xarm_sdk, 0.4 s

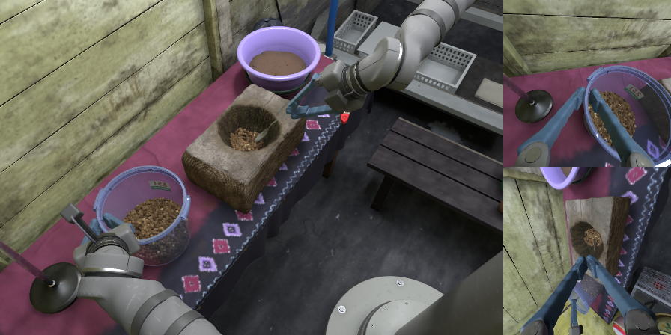R 548 -130 224, 68 11 -72, -72 -10 -69, 0. L 763 298 159, 71 -35 -61, -45 -89 0, 9. Camera 306 433 850, 31 -49 -81, -86 -52 -2
right.set_servo_cartesian([548.2, -130.0, 223.7, -136.3, 0.5, -81.4])
right.set_gripper_position(3)
left.set_servo_cartesian([762.9, 297.7, 159.3, 179.6, -52.1, -26.2])
left.set_gripper_position(59)

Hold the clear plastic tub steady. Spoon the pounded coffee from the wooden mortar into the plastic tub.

right.set_servo_cartesian([549.9, -130.8, 175.2, -136.6, 0.6, -81.8])
right.set_gripper_position(0)
left.set_servo_cartesian([762.7, 297.8, 159.2, 180.3, -52.0, -27.0])
left.set_gripper_position(0)
